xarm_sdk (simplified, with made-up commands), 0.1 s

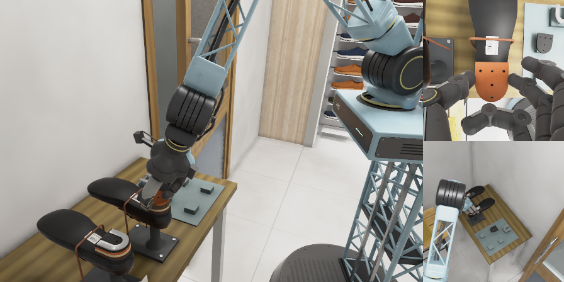R 696 306 180, 35 -20 -92, -35 -93 7, 48, tips 0 -39 176, 30 51 178, 0 32 179, -30 -25 119. Camera 514 920 648, 7 -89 -45, -100 -9 3
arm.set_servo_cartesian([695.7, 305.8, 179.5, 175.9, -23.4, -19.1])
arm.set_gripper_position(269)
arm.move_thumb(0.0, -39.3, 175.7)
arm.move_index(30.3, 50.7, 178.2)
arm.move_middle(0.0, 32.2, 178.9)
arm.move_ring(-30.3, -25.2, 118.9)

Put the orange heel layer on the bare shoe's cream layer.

arm.set_servo_cartesian([695.9, 305.1, 178.3, 176.3, -23.2, -19.3])
arm.set_gripper_position(185)
arm.move_thumb(0.0, -30.4, 173.7)
arm.move_index(30.3, 51.2, 177.9)
arm.move_middle(0.0, 17.6, 175.1)
arm.move_ring(-30.3, -25.3, 119.3)
